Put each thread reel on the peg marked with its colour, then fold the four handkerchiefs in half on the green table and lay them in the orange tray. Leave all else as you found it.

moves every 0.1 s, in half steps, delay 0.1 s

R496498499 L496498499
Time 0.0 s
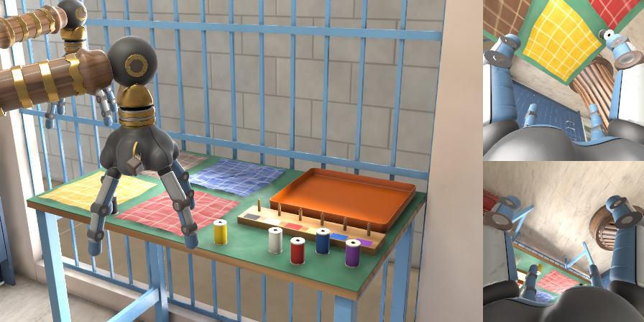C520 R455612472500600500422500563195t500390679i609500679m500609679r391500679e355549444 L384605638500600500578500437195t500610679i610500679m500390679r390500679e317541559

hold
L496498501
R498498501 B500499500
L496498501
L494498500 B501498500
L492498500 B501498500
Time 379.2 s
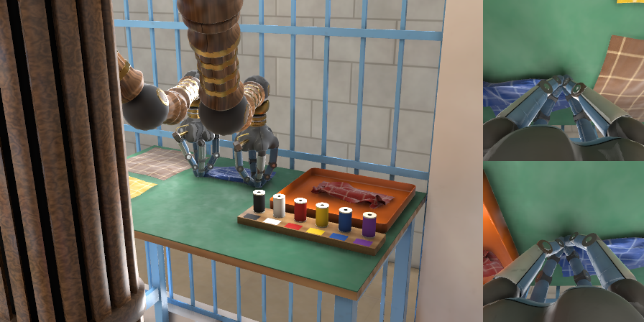C520 R509660643500600500476500597000t500495680i512501677m501509680r488502679e489580540 L464660668500600500403500476001t500508683i508498682m501487677r492498679e442583566

R499492498m499462470 L501492498
R501484498503500497500 L499484498504500499500
R501478498509500495500 L502478499509500495500
R500474500509500495500 L502474501511500493500
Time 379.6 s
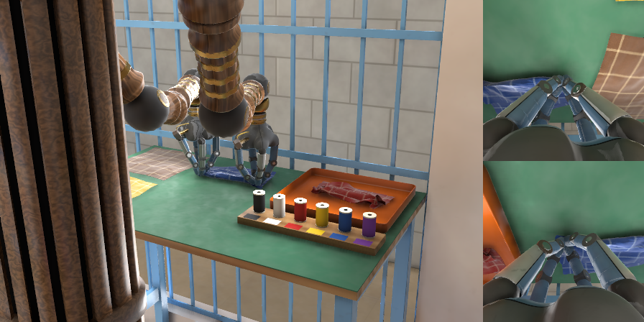C520 R509658643502600503476497597000t500495680i512501677m501509680r488502679e488582538 L464658669502600503403503476001t500507682i508497682m501487677r492497679e442584564

R501474502509500494500 L502474501509500494500
R502476501509500494500 L502476501509500495500
R502480501509500495500 L503480503509500495500
R502488499 L501486502
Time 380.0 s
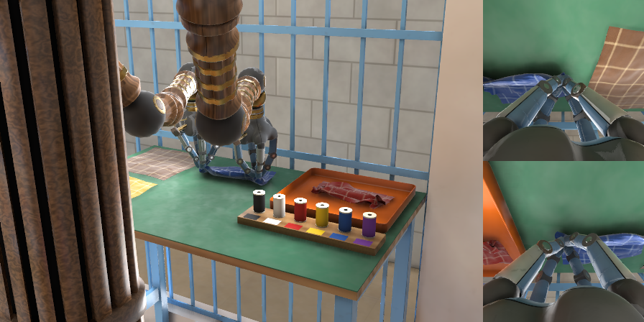C520 R510653644506599510476492597000t500495680i512501677m501509680r488502679e487584534 L465653670506599510403508477001t500507682i508497682m501487677r492497679e440586560

hold
hold
hold
hold
R499496498
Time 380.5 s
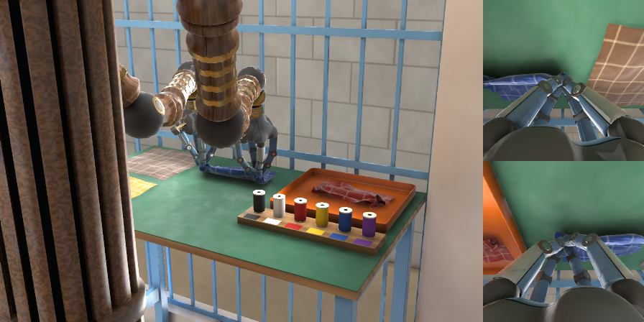C520 R510652644506599510476491597000t500495680i512501677m501509680r488502679e487585534 L465652670506599511403509477001t500507682i508497682m501487677r492497679e440586560

hold
R499496498
hold
hold
R499498498
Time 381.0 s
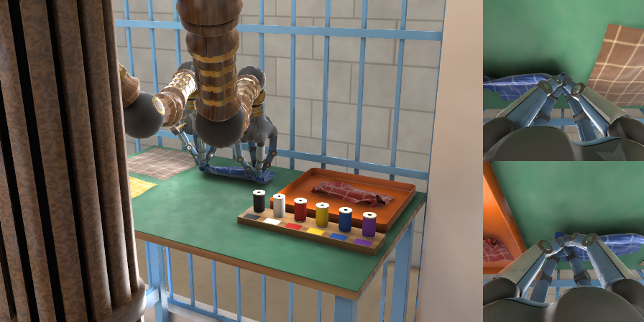C520 R510652645506599510476491597000t500495680i512501677m501509680r488502679e487584534 L465652670506599511403509477001t500507682i508497682m501487677r492497679e440586560

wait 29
R499492498501500498500 L501492498501500498500
R499484498505500496500 L501486498503500497500
R501478496507500496500 L499478498507500496500
R501474496507500496500 L498472499509500495500
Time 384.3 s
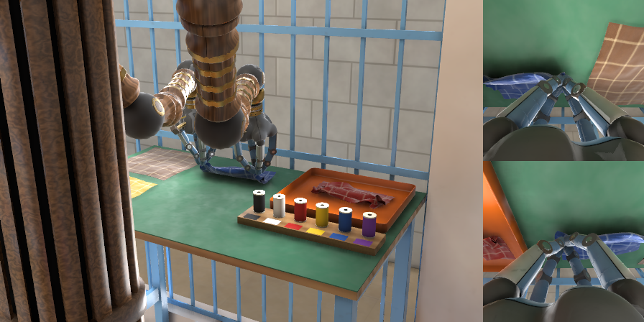C520 R510650645508599513476489596000t500495680i512501677m501509680r488502679e486586532 L466650670508599512403511477001t500507682i508497682m501487677r492497679e439587558

R499466496509500494500 L499466498511500495500e501504487
R499460498512500492500 L502460499511500493500
R501458498512500492500 L500458500512500492500
R501460496512500492500 L498460501512500492500
